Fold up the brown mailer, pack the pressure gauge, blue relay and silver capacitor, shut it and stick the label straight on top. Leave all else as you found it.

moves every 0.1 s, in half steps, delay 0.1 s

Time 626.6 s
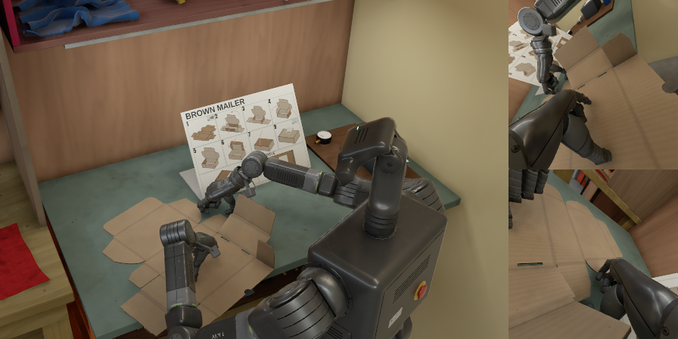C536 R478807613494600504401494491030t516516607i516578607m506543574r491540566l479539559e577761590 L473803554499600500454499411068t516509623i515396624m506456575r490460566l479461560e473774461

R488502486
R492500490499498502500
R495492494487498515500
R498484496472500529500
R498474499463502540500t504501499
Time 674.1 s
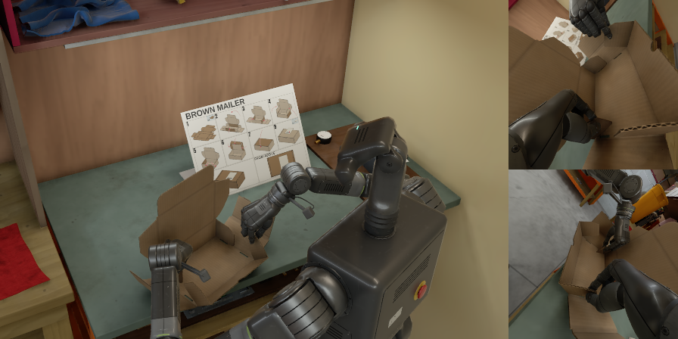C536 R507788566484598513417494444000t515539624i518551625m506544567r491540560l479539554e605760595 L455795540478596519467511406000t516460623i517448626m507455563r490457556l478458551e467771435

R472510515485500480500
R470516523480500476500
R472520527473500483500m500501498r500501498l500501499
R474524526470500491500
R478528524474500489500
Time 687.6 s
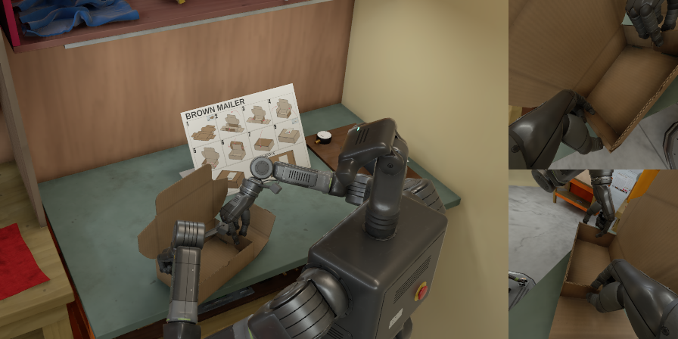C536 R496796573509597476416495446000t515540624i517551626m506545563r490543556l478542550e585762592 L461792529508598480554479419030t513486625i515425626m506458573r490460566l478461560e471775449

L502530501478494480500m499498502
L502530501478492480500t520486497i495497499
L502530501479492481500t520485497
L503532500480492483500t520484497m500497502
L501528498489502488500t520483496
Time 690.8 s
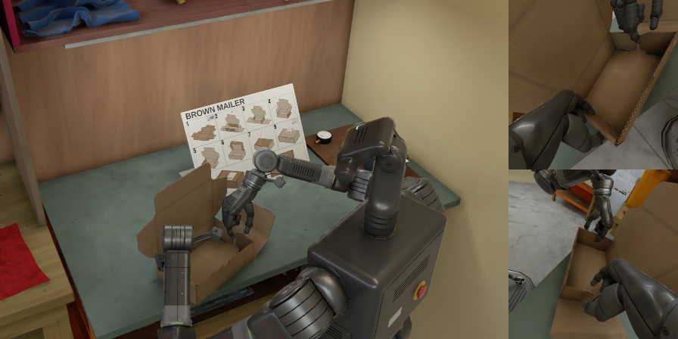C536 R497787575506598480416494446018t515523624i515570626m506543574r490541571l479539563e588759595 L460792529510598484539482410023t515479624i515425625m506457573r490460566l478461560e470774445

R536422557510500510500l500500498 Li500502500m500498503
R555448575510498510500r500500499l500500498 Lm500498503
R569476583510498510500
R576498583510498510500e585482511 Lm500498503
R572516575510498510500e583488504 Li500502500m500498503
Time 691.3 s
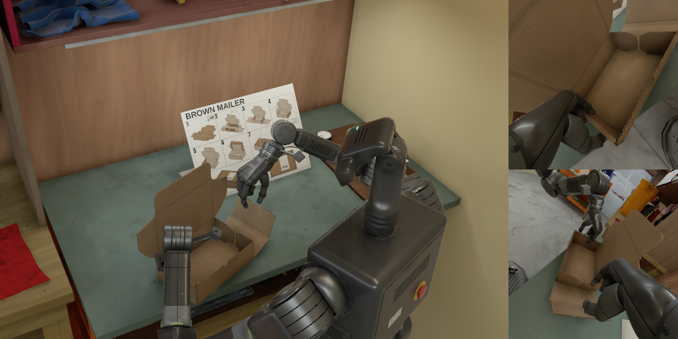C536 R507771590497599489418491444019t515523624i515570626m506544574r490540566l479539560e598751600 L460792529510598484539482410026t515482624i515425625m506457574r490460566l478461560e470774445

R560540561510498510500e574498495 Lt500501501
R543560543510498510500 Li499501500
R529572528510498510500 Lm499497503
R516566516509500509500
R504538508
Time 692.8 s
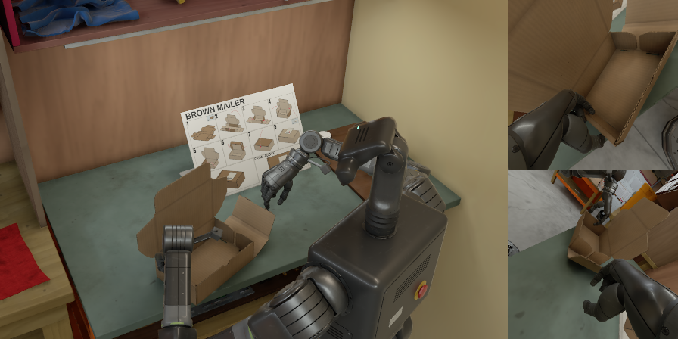C536 R522787605486599500419489442019t515523624i515570626m506544574r490540566l479539560e618753597 L460792529509598484539482410028t515483625i515424625m506456575r490460566l478461560e470774445

hold
R495498497 Lm501499502
R478500480502498497500
R455500456505498493500 Li500501499m500499501
R440486439505498493500 Lm500499501
R441464434505498496500 Li501499500
R449462440500496503500 Lm500499501
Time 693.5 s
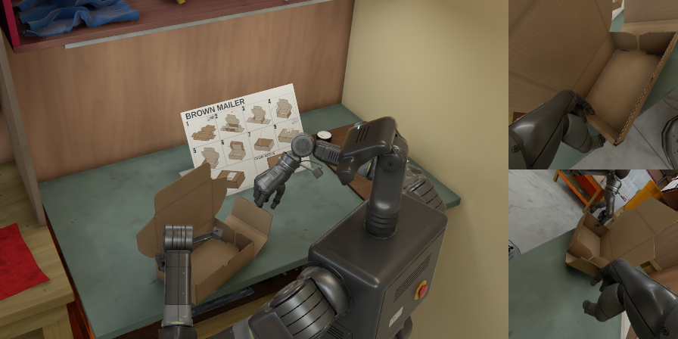C536 R515786598489599502420492441018t515523624i515570626m506544574r490540566l479539560e611755598 L460792529509598484539482410027t515483625i515425625m507456575r490460566l478461560e470774445

R456476447493496510500
R462492454486498517500 Lm499499501
R463500455481498523500
R469504461480498525500i499500500
R476508471484498523500i499501500
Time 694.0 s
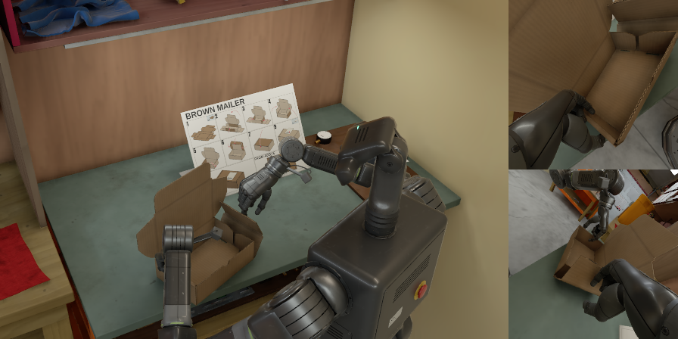C536 R504781585479598495423480440018t515523624i515569625m506544574r490540566l479539560e604758596 L460792529509598484539482410028t515483625i515424626m506456574r490460566l478461560e470774445

R480510476486498520500
R480512476486498517500
R477520474482498522500i500502500
R475530473479498527500i500502500
R482534477476500520500i500502500
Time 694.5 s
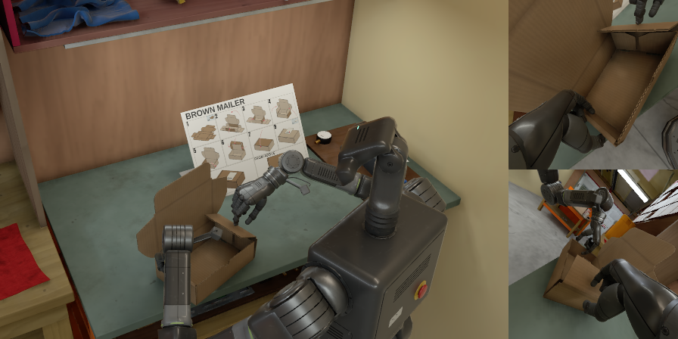C536 R498783578462591481429458443018t515523624i515569625m506544575r490540566l479539560e605767591 L460792529509598484539482410028t515483625i515424626m506456575r490460566l478461560e470774445

R493532485475506507500
R504526488486518492500e525508493
R506522487500532483500i500500501 Lm500499500
R505516486511542474500
R503510485514548466500
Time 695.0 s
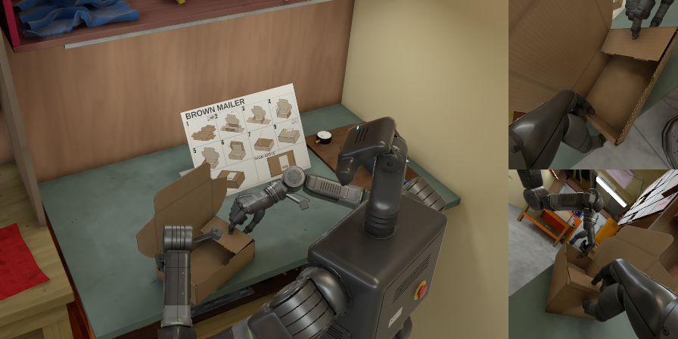C536 R496789574455585474426448457020t515523624i514573625m506544575r490540566l479539560e609772586 L460792529509598484539482410028t515483625i515424626m506456574r490460566l478461560e470774445

R499506487512556462500t500497501i501501500e489500502 Lm500500501
R501506491508566454500e460524484
R500504497500572451500t500495500i501503499
R499500502493576451500i500503500
R495498504487570456500t501497500i500502500
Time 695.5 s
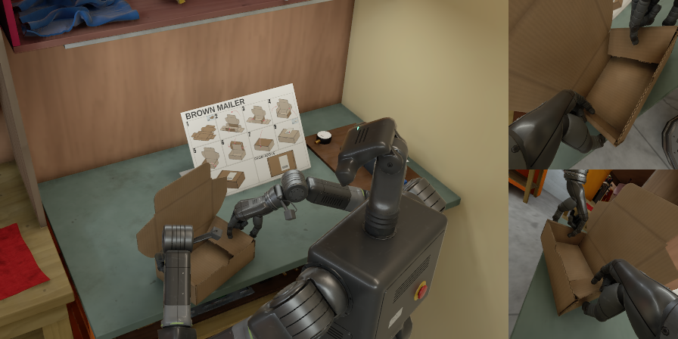C536 R498791572480598496402480498025t514520625i515575626m506544575r490540566l479539560e604773586 L460792529509598484539482410028t515483625i515424626m506456575r490460566l478461560e470774445

R493496507485562462500
R493496507489550470500t503499500
R495496507496538478500t505500500
R499498504502524487500t508501500i496500499
R502500504503514495500t511502500
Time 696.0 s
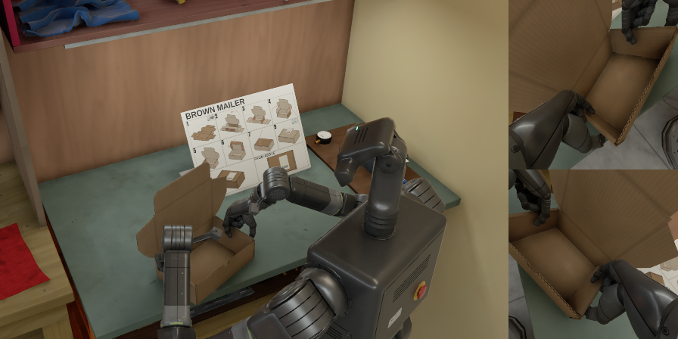C536 R497790572504599489410508543030t507516624i519577626m506544575r490540566l479539560e586774583 L459792529510598484538482410028t515483625i515424626m506456574r490460566l478461560e470774446

Rt510506500i496498499
R503500507500498500500t510512499i497492499m500500497r500500498l500501498
R503500507500494500500t510520498i498485498r500500497l501500497
Rt510523496i499481496m500500497r500500497l501500497 Li499501499
Rt509520497i499482496m500500497r500500497l501500497
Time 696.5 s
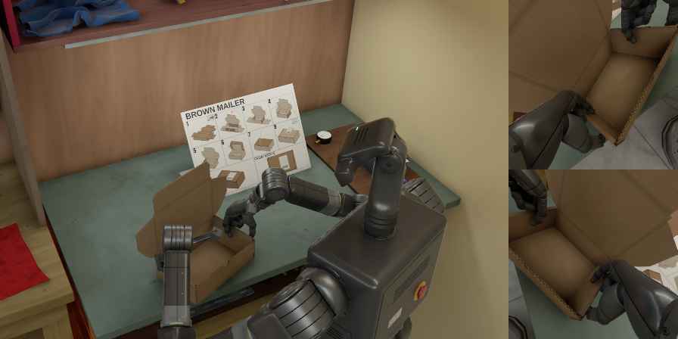C536 R497790572504599490411508544028t507517623i519576625m506544572r490540565l479539558e586774583 L459792529510598484538482410028t515483625i515424626m506456575r490460566l478461560e470774446

Rt509515498i498485497m500500497r500500497
Rt508510499i497490498m500500497r500500497l500500498
Rt509506500i497494499m500500497r500500497l500500498
R501502508494504501500t509505500i497496499m500500497l500500498
R502506511492506504500t509504501i497497500r500501499l500501499
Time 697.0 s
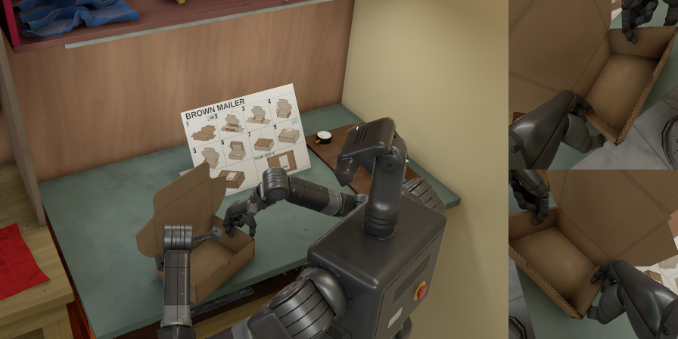C536 R497790572504599490410508544026t506518623i519575625m506544568r490540560l479539554e587774583 L459792529510598484538482410028t515483625i515424625m506456575r490460566l478461560e470774446

R501510508497508498500t509503501i497498500m499500500r499502500l500501500 Li500501500m500500499
R501514506508512489500i497499500m500500502r499501501l500500502
R498520503517512480500t509503501m500500503r500500502
R499524502519512477500i496501500m500500503r500500503l500499503
R499526502514510476500t509503500m500500503 Li500501501
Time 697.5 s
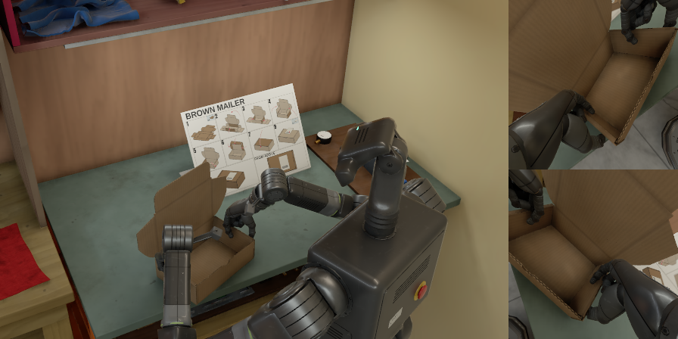C536 R497791572506599491413510548027t506516624i519573625m506544568r490541560l478540555e585774582 L460792529510598484538482409028t515483625i515424625m506456575r490460566l478461560e470774446

R499528502509508477500m500500503r500500502
R500526503503506482500r500500502l501500501 Lm501501499
Rm500501504l501500501 Li500502500
Ri498502500
Rt511503501l500500501 Li500502499m500501499
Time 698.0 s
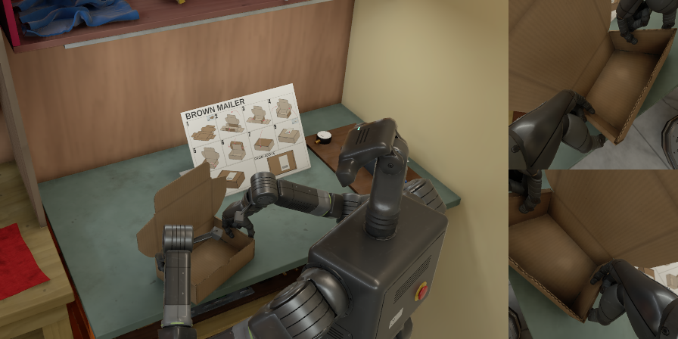C536 R497792573517599499416515552027t504515623i517573625m506542569r490541564l479539557e578772582 L460792529510598484538481409028t515483625i515423626m506456575r490460566l478461560e470774446

hold
R499526504496504488500
R496526509493502483500
R492528511487500476500 Lm500501498
R490526515483500476500t512506501i498500500
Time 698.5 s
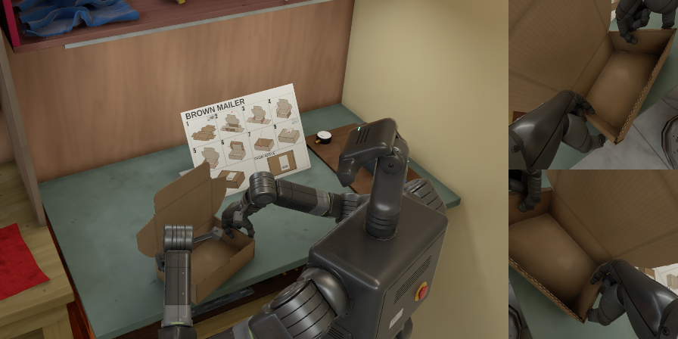C536 R497792573519598498416517551027t504514623i518573625m506541569r490541564l479539558e577772582 L460792529510598484538481410028t515483625i515424625m506456575r490460566l478461560e470774446

R490526515483500476500t512509501i498497500m500503502r500500499l500500499 Lm500501498
R490528515481500475500t511511500i498496499m500503502r500500497l501500497
R491528513483500476500i498497499m500503502 Lm500501499
Rt511509500i498499499m500504502r500500497
R507526505492490497500t511508501i498501500l500501499 Li500503500
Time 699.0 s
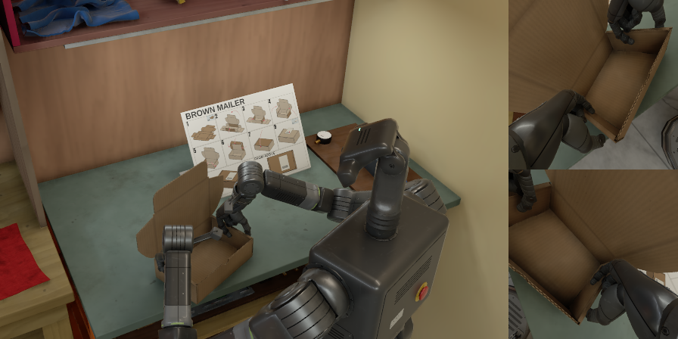C536 R494791575530595489417532546027t505513624i518572625m507539564r490541562l479539556e571768582 L460792529510598484539481410028t515483625i515423625m506457573r490460566l478461560e470774446

R520518499493462520500t510507500i498502500m500504506r500501500
R525512496493452527500t509509500i498501500r500500501 Lm500500501
R521512495495468518500t505506500i498501500l500500501 Lm500499501
Rt502501500m499501503 L501510496m500499501
R506512495498496496500t501497501i499500500m499500505r500499505l500499504 Li499502500
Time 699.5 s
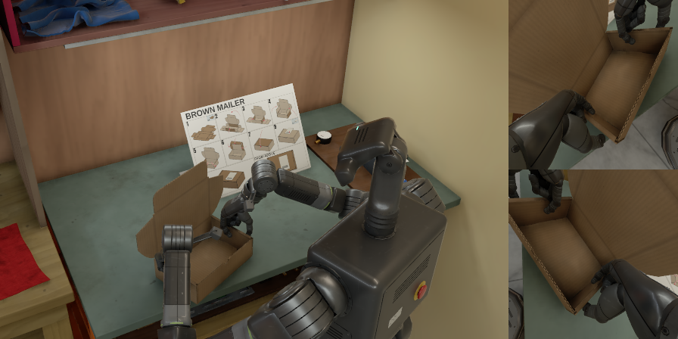C536 R496792575518598493405519524024t514521624i516576625m507543568r490541561l479540555e581771584 L460792529510598484538481410027t515483625i515424625m506458573r490460566l478461560e470774446

Rm499500506
R503510495498496496500m499501506r500499503 Lm500498502
R496502499498488499500t500499500m499502506r500500501 L502500501498500499500i500502500
R489492505500480503500i499497500m499502504 L502490504503500500500
R489490505500482503500i499496500m499503504 L501488506m499498502
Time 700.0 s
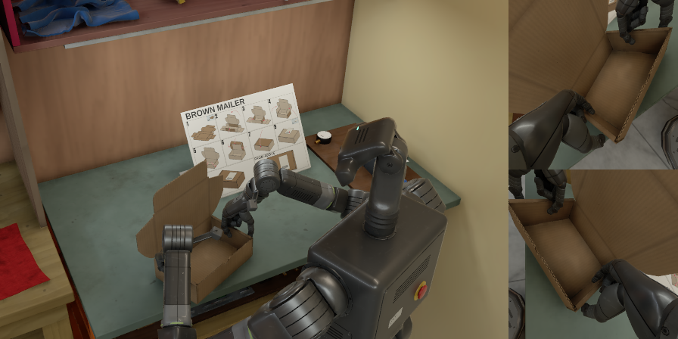C536 R497791575517598493404519522028t515518625i515578626m506542574r490540566l478539559e582771584 L460792529510598484539481410027t515483625i515424626m506457573r490460566l478461560e470774446

Li500500499m500500501
Ri500499500m500500499 L504496501500500500500i500499500
R501496498 Li500498500m500501500
Ri500501500 L504498498
R500500500500506500500m500500498 L501504498498498499500m500500499
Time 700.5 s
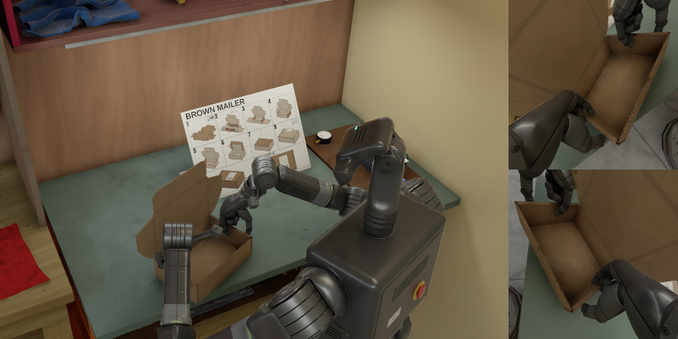C536 R495790576517598494403517514027t515517625i515575626m506544576r490540566l478539559e582770585 L460790530510598485539483409028t515483625i515424625m506456575r490460566l478461560e470774446

R498504499500520500500 L501516498495490497500
R498510499500530497500 L501520498494486498500
R499516494501532488500 L503512500
R501524491503526482500
R503530492504514476500t503501500
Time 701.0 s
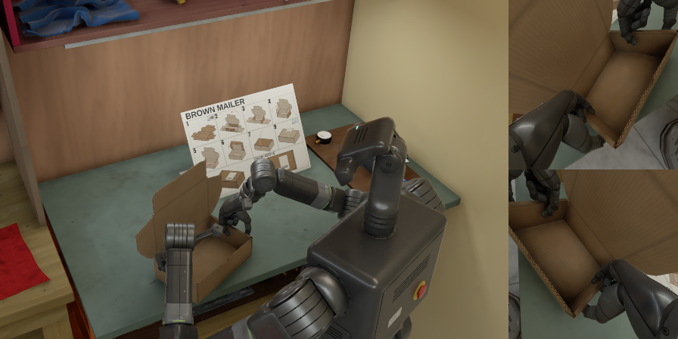C536 R495791575518598491407520530029t512517624i515576626m506544574r490540566l478539559e579771583 L460792531511598484544481412028t515483625i515424625m506456574r490460566l478461560e471775447

R506536495500506476500t506502500m501500501 Lt501499499
R508536496494502477500t508502500
R511534495489502478500t510503500
R511536498486502478500t511504500i500500499
R511536498488504479500t512505500 Lm500501500
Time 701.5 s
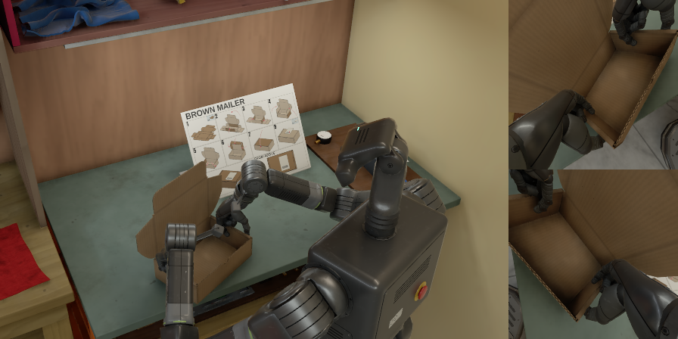C536 R494791575527596493411528535029t509515624i515576626m506542574r490540566l478539559e573769583 L460792530511598484544481412028t514483624i515424625m506456574r490460566l478461560e471775447

R512536496489504480500t513505500
R513532499491494491500t514506500m500502502
R510524507490474510500t515506499m500503502
R509516509492468519500t515507499 Lt502499501
R505514506494480513500
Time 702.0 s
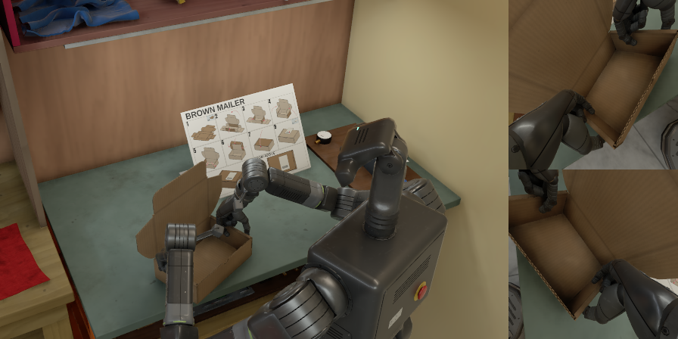C536 R494791575524597494407525527029t514516624i515576625m507542573r490540566l478539559e576769584 L460792530511598484544481412028t514483624i515424625m506457574r490460566l478461560e471775447

R502512504494494501500i499499501m500502502
hold
Rt503505500
R499512502500500497500t500504500i500497500 L500508497497502498500t501496500i500502500
R496510502503484502500t496505501i500494500m500500501 L496506499500516503500t501494500i500505500
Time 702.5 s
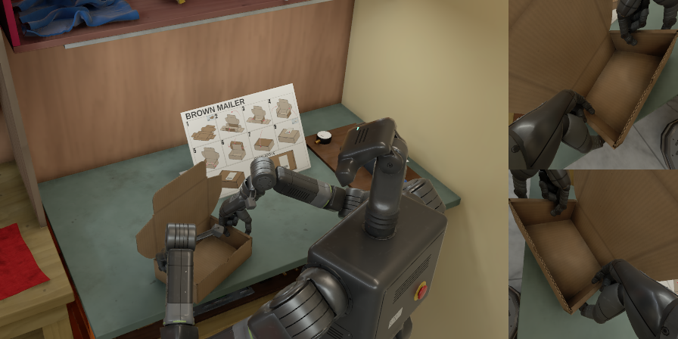C536 R495792576518598494403519517027t520518624i515576626m507544574r490540566l478539559e580770584 L460792530511598484544481412028t514483625i515424625m506457574r490460566l478461560e471775447

R493508503509466509500t495504500 L494504501506534509500i500505500
R491504503512452511500t496504500i500494500 L492502504511548515500t500494500i500505500m500499500
R492498504512448514500t498504500i500499500 L492496504512552518500t500495500i500505500
R496494502507442517500t499504500 L497494500515558513500t500495500i500505500
R503496500502436521500t500504500 L502494497519564508500t500495500i500505500
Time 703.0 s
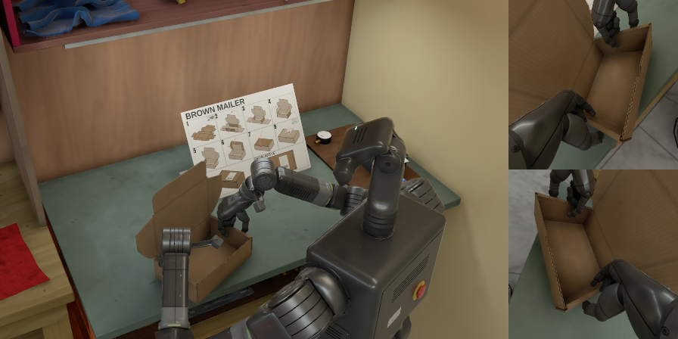C536 R492792577511599505401512490019t515523624i515570626m507544575r490540566l478539559e583769586 L458793531498599488519489402017t515476625i515430625m506457574r490460566l478461560e469774443

R507498497498432520500t500505500 L503498495519568504500t500494500i500505500
R506500499495436518500 L501500496517564500500t500495500i500505500
R503500500496444509500t500504500 L501502498510556500500t500494500i500506500
R500500500499454504500t500504500 L500500500503546500500t500494500i501506500
R501500498500472500500t500504500 L502500501500528500500t500494500i501506500
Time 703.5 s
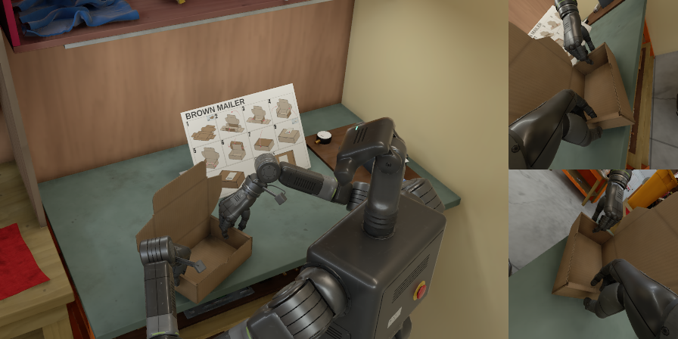C536 R492792577493600505419498441013t515529624i515571626m507544575r490540566l478539559e587767589 L458792531493600505466502406006t515468625i515437626m506456574r490460566l478461560e466771437

R501500498t500504500 Lt500494500i501506500
Rt500504500 Lt500498499i500503500
Rt500501499i500496499m500500499 Lt500493498i500506498r500500499l501500499
Rt501506498i501491498m500500498r500500499l501500499 Lt501487495i502511495m500500497r500500497l501500497
R501498498t501511496i502486497m500500497r500500497l501500497 Lt502483494i503514494
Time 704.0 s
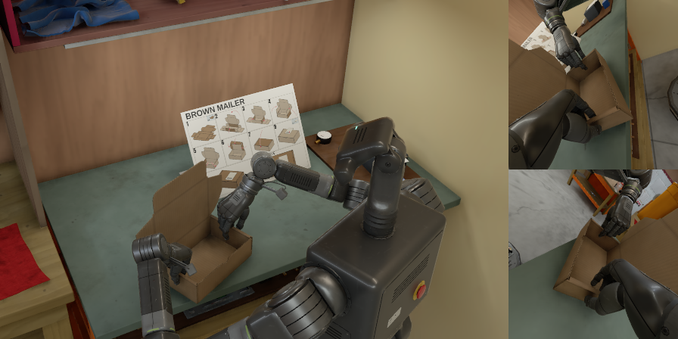C536 R492792577493600504427498432009t515533625i515570626m507544575r490540566l478539559e585766589 L458792532493600506455502411000t515465625i516443626m506456574r490460566l479461560e465769438

R501496498t501513496i501488497m500500497 L503494500i502513495m500500497r500500497l501500497
R501490498t501512496i501492498m500500497r500500497 L503490500m500500497r500500497l501499497
R501480498t501511497i500495499m500500497r500500497l500500498 L504480501t502485494m500500497r500500497
R502474497m500500497r500500497l500500498 L503474500m500500497r500500497l500500498
R502478497t502511496i501494498m500500497r500500497l501501498 L503478500m500500497r500500497l500500498
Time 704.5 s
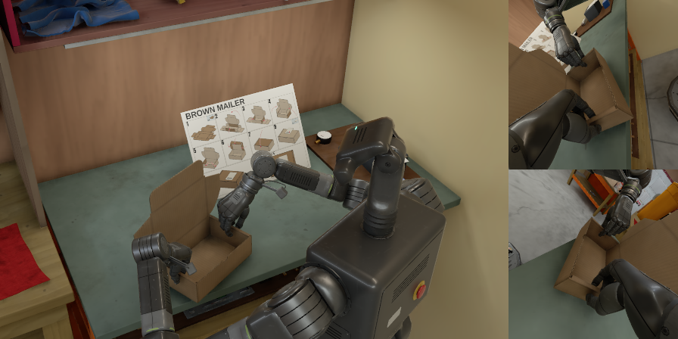C536 R492791577493600505427498432000t515537623i516558623m507544570r490540562l479539556e585765589 L458791532493600505455502411000t515463625i516444625m506456569r490460561l479461555e465769439

Rt502512497i501493498m500500497r500500497l501501498
Rm500500497l500501498 Li502511496m500500497r500499498l500499498
Rm500500497r500501498l500500498
Rt502512496m500500497l500501498 L503496502m500500497
Ri501492497r499501499l500501499 Lr499499499l500499499 B501497497
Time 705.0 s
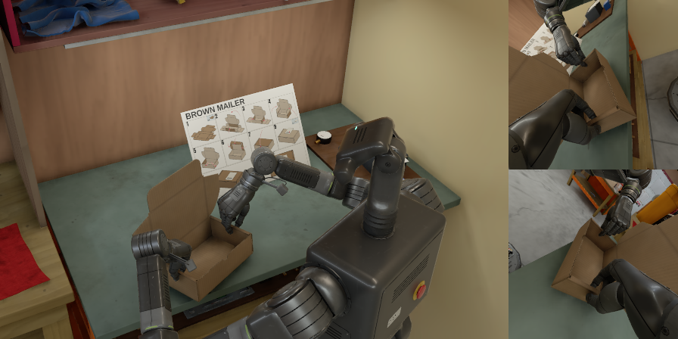C536 R492789577493600504427498432000t514538624i516558624m507544565r491540558l479540552e584765590 L458789531493600505455502411000t514464624i516444625m506456565r491460558l479460552e464768439

Rm500501498r499501499 B506487486
B513472471
R503500509500500500500 Lt504484495m500499499r500499499l500499499 B518460458
Ri501493498r500501499 B521454452
L506498509499502502500 B520454453
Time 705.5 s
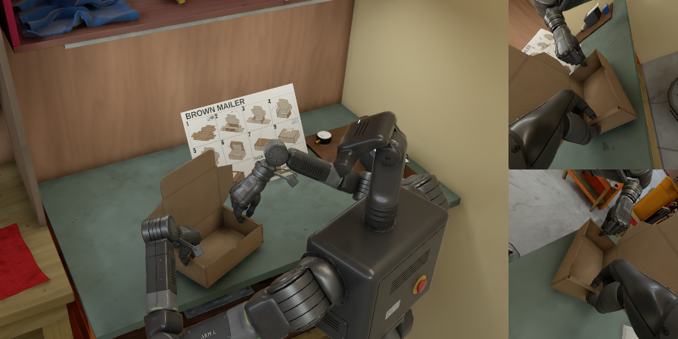C536 R503788593493600506422499437000t514538624i516558624m507545563r490541557l479541551e596765599 L465789550494600506449502414000t514464624i516445625m507455563r490459557l478459551e465768458

B517462462
B510477476
hold
hold
L494498491
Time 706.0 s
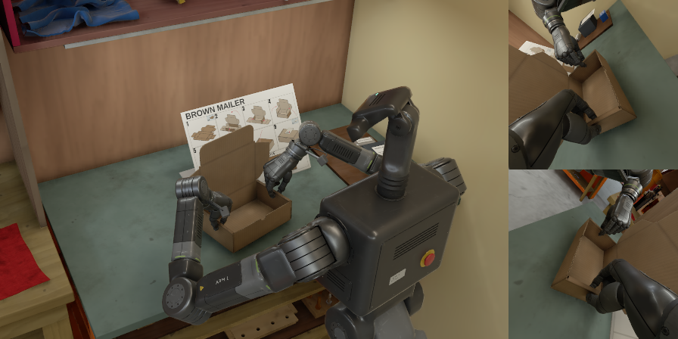C536 R524789619494600506415498447000t514538624i516558624m507545562r490542556l479541551e615764613 L481789581494600506438501422000t515464624i516444625m507455563r490458556l478458551e468768487

hold
hold
hold
hold
hold
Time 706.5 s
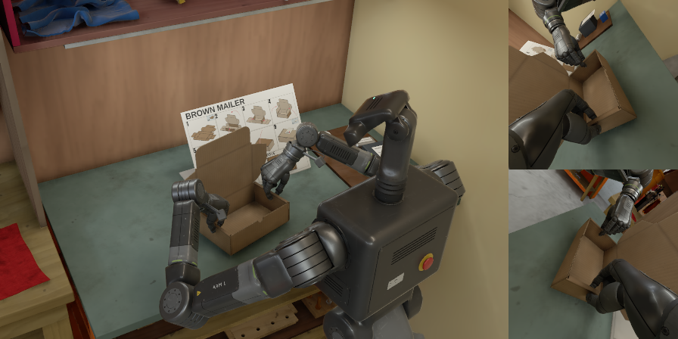C536 R522789617494600506415498447000t514538624i516558624m507545562r490542556l479541551e615764612 L480789579494600506438501421000t515464624i516444625m507455563r490458556l478458551e468768487

hold
Lt505484495r500499500
hold
R503500500 L503500500
R503508500 L503508500
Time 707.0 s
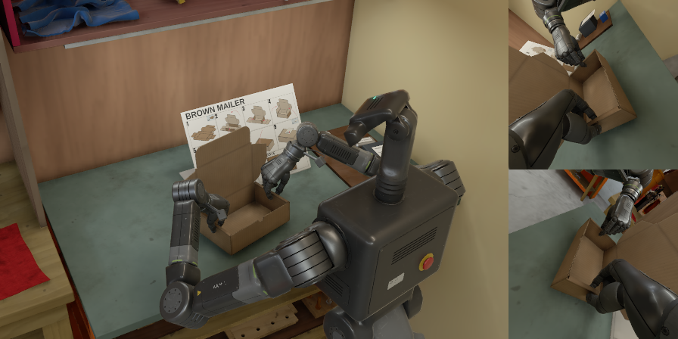C536 R522789617494600506415498447000t514538624i516558624m507545562r490542556l479541551e615764612 L480789579494600507438502421000t515464625i516444625m507455563r490457556l478458551e468768487

R501516498 L501516498
R501520498 L501520498
R500516497 L501518498
R501516498
hold
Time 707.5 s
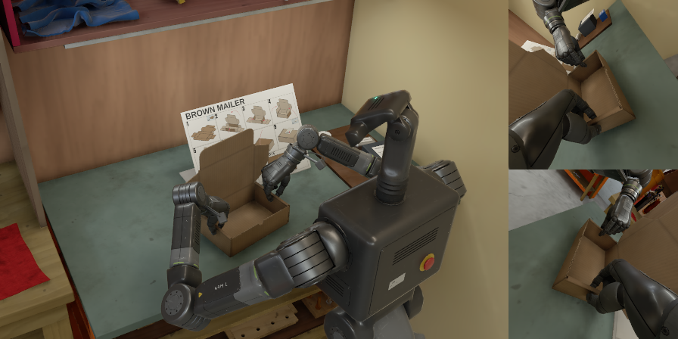C536 R522791617493600507415498447000t514539624i516558624m507545562r490542556l479541551e615765611 L480791579494600508438502421000t515463625i516444625m507455563r490457556l478458551e469769486

hold
Rt503507497i501495498r500501499 Lt504490497i501507498
Rt500502500i500499500r500501500 Lt501498499i500502499
Rt500499500i500501500r500499500 Lt500501500i500499500
Rt500499500i500502500r500499500 Lt500501500i500499500
Rt501498500i500502500 Lt500501500i500498500
Rt501498500i500503500 Lt501502500i500497500
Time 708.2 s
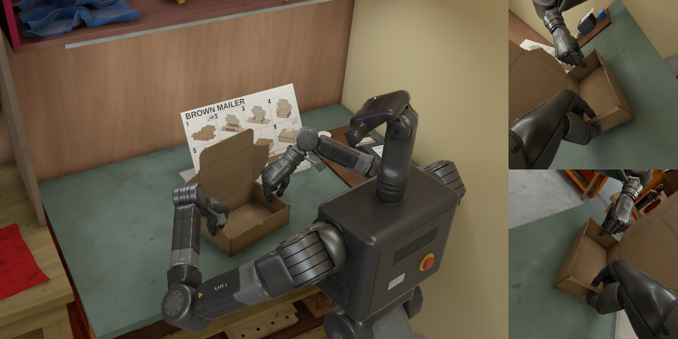C536 R522793617494600506415498447001t513537624i516559624m507545562r490542556l479541551e615766611 L480792579494600507438502421002t514465625i516443625m507455563r490457556l478458551e469769486

Rt501492500i500506501m500500502r500499502l500499501 Lt501507500i499492500m500500502r500501502l500501501
Rt501491500i499506501m500498507r500499506l500499504 Lt501509500i499490500m500502506r500503503l501502505
Ri499504501m500498508l500499503 Lt500506500i499493500m500501504r500502506l500501504
Rm499499507l501499505 Lm500501507r500501504l501502504
Rm499500502r500500502l500499504 Ll500501504
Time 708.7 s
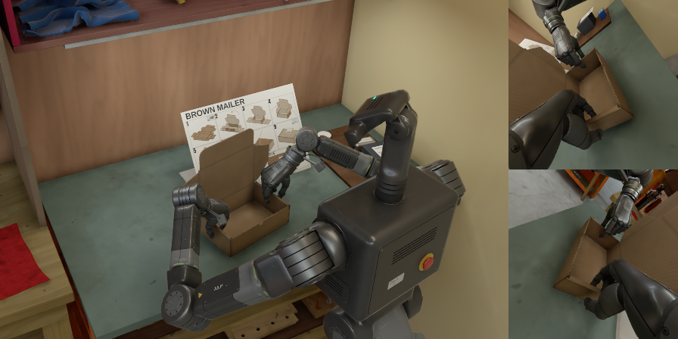C536 R522793617494600506415498447012t515528624i515566625m507543568r490540561l478540554e615766611 L480793579494600507438502421014t515474625i515433625m507456567r490460559l478460554e469769486

Rm500500502r500500502l500499504 Lm500500505r500500502l501501504
Rm500500502r500500502l500500502 Lr500500502l500500503
Rr500500502 Lm500500502r500500502
R501484498t500495500i500505500m500500502r500500502 L501494498t500504500i500496500r500500502l500500501
R501448498t500489500i500511500m500501502 L501482498t500509500i500491500r500500502
